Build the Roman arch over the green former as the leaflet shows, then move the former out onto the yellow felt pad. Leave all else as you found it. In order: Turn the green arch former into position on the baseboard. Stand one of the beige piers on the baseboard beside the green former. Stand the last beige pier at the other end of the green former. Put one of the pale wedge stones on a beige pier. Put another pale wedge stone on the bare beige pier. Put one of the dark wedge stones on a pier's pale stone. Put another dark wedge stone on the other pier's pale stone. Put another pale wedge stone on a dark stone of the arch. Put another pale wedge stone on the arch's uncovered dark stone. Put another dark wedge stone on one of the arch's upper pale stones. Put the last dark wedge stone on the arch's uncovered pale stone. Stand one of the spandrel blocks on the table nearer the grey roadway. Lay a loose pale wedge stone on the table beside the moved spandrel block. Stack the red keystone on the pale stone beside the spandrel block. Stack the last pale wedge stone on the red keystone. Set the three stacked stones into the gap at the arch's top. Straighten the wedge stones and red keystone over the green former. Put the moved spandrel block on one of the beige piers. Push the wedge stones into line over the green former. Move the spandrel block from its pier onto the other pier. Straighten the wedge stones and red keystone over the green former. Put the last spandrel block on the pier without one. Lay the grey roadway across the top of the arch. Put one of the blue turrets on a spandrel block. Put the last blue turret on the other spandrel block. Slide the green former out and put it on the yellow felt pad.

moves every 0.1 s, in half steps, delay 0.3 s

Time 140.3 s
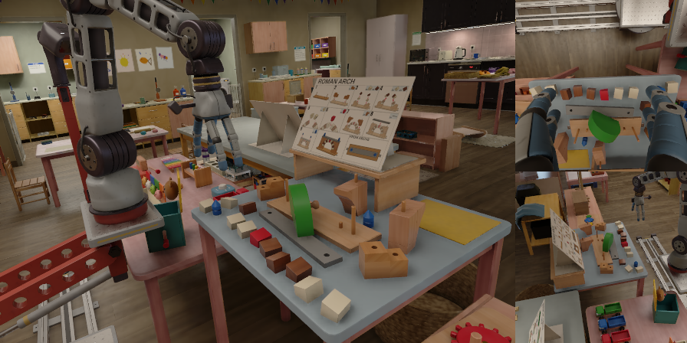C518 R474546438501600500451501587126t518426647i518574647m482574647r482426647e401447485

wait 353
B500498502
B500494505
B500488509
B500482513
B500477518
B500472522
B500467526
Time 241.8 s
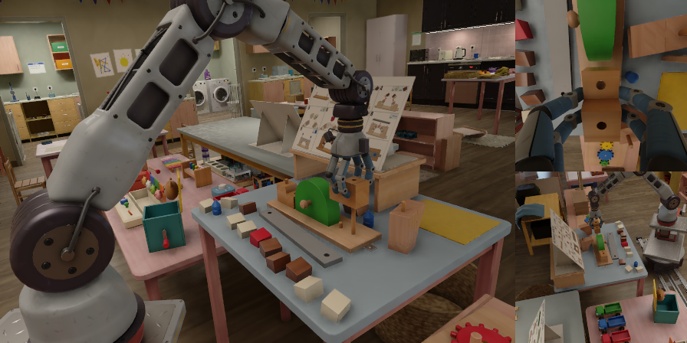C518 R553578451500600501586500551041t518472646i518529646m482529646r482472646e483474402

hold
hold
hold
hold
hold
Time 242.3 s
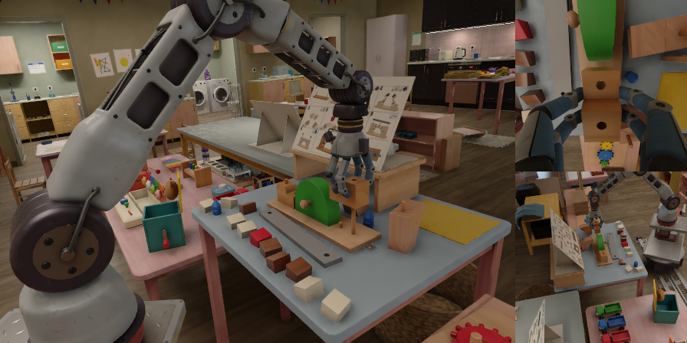C518 R553578451500600501586500551041t518472646i518529646m482529646r482472646e483474402

hold
hold
R498504501
R498510501500498500500
R498516501
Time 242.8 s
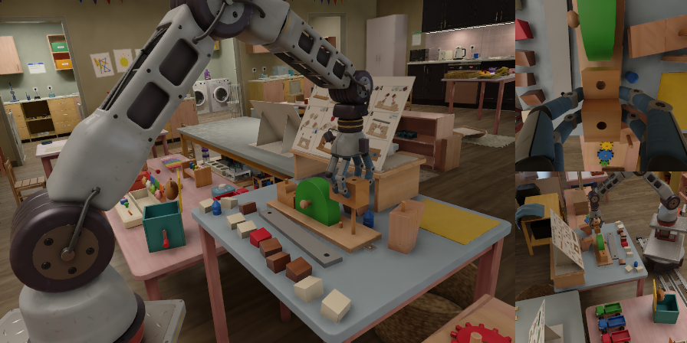C518 R553578451500600501586500551041t518472646i518529646m482529646r482472646e483474402

R500520500
R500532500
R500544500
R500556500
R500560500
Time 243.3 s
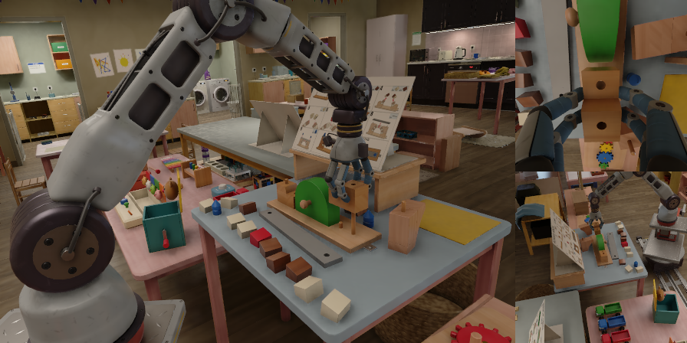C518 R553584451500600501586500551041t518472646i518529646m482529646r482472646e484476403

R501552498
R500536500
R500526500
R500524500
R500516500
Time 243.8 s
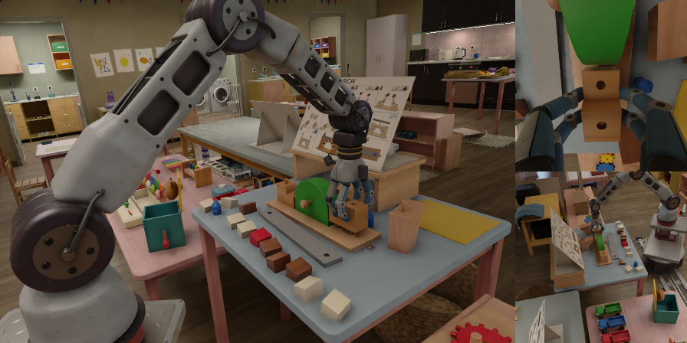C518 R553597451500600501586500551041t518472646i518529646m482529646r482472646e489481406

R500510500
R500504500
R500502500
hold
hold
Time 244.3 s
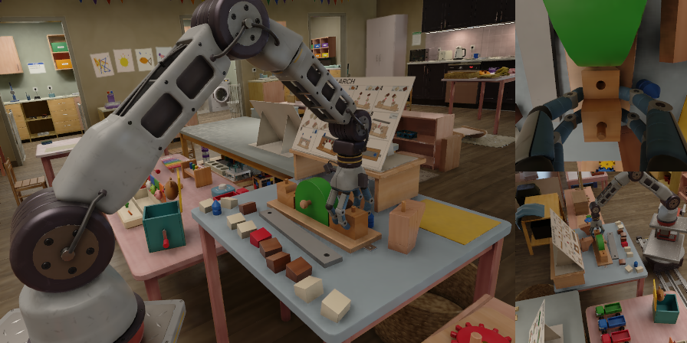C518 R553600451500600501586500551041t518472646i518529646m482529646r482472646e490482407

hold
hold
hold
hold
hold
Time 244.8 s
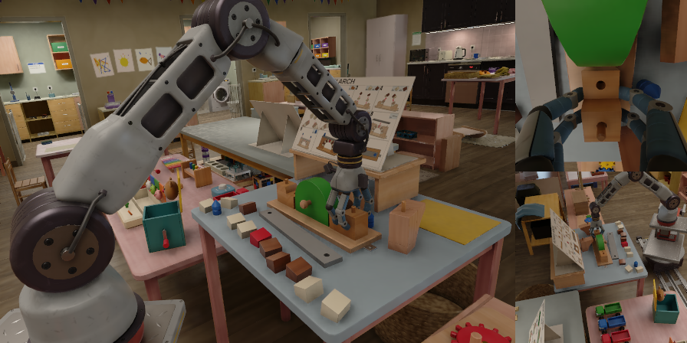C518 R553600451500600501586500551041t518472646i518529646m482529646r482472646e490482407

hold
hold
hold
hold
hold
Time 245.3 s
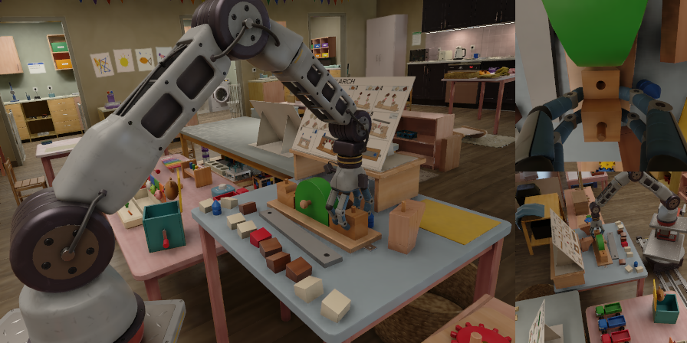C518 R553600451500600501586500551041t518472646i518529646m482529646r482472646e490482407

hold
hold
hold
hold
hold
